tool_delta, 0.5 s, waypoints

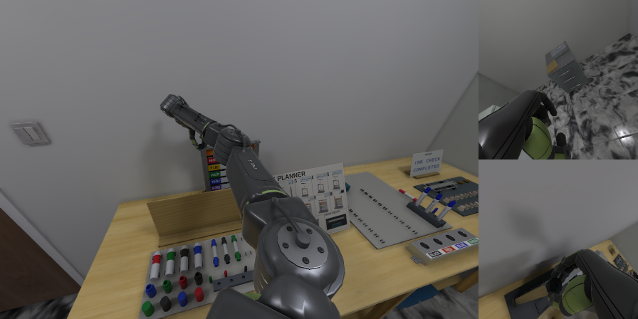R -174 350 702, 1 100 0, 66 -1 75, 23, tips 15 28 124, 24 65 125, 6 65 125, -10 43 56, -22 41 51. L -683 325 -409, 3 100 1, 90 -4 43, 19, tips 17 -23 106, 17 -71 108, 6 -44 74, -10 -40 66, -21 -39 60. Base. Head -66 31. Camera 676, 0 52 85, 100 0 0

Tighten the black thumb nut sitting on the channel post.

R500500500500500500511t500494500i500506500m500506500r500499501l500499501 L500500500500500500501t500500500i500500500m500500499r500499499l500500500 B500500500 E501500
